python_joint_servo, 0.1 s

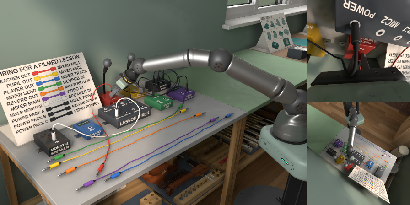R joints 23 59 -20 51 18 31 0, 753 -448 59, 52 -41 -75, 63 78 0, 13. Torso joints 328. Base. Camera 994 938 687, -28 -86 -43, -95 30 3
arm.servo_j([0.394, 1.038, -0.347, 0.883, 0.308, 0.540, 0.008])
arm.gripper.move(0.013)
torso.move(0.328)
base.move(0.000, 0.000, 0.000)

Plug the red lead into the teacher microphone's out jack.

arm.servo_j([0.396, 1.039, -0.344, 0.879, 0.310, 0.553, 0.008])
arm.gripper.move(0.024)
